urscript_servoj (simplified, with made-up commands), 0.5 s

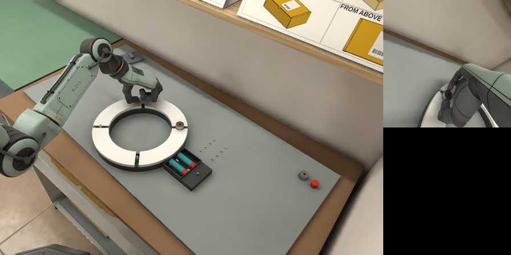R joints -16 16 95 -25 -84 40, 659 90 808, 0 -1 -100, 88 -47 0, 15, tips 22 32 129, 23 81 130, 8 52 87, -13 48 77. Torso joints 615. Base. Camera 168 -549 1510, 53 45 -72, 68 -73 5
servoj([-0.2780, 0.2814, 1.6609, -0.4378, -1.4605, 0.7066])
rq_move(221)
set_thumb([0.022, 0.032, 0.129])
set_index([0.023, 0.081, 0.130])
set_middle([0.008, 0.052, 0.087])
set_ring([-0.013, 0.048, 0.077])
set_torso([0.615])
set_base([0.000, 0.000, 0.0000])

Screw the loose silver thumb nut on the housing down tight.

servoj([-0.1052, 0.2464, 1.7121, 0.0465, -1.3133, -0.0648])
rq_move(222)
set_thumb([0.022, 0.031, 0.128])
set_middle([0.008, 0.052, 0.089])
set_ring([-0.013, 0.048, 0.080])
set_base([0.000, 0.000, 0.0001])
